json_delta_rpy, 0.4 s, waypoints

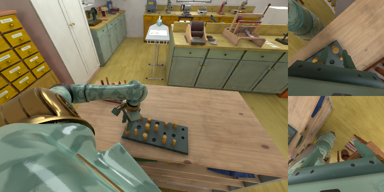R 329 -336 368, 0 1 -100, 0 -100 -1, 110. L 250 343 109, -30 9 -95, 25 97 1, 42. Base. Camera 95 58 614, 50 51 -70, 71 -70 0

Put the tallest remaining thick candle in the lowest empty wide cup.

{"right": {"position": {"x": 0.1, "y": 0.0, "z": 0.0}}, "left": {"position": {"x": -1.7, "y": 1.8, "z": -37.9}}, "base": {"forward": 0.0, "left": 0.2, "turn_left": 0.0}}
